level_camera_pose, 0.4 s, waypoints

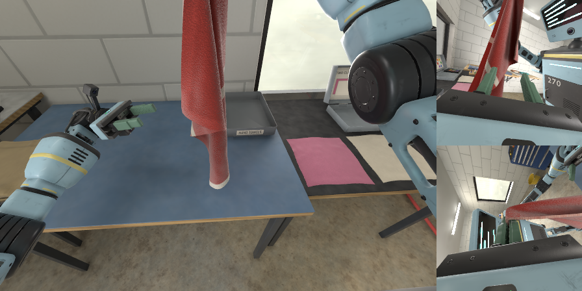R 10 -41 331, -78 24 -58, -3 91 42, 4. L -179 249 352, 92 -32 -25, -26 0 -96, 50. Base. Head -4 45. Camera 1337, 0 71 71, 100 0 0
R502490333422524442497591542004 L455562338592468475474500404050 B500500500 E500500

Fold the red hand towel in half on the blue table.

R502490333422524442497591542006 L457562337591467474472500404050
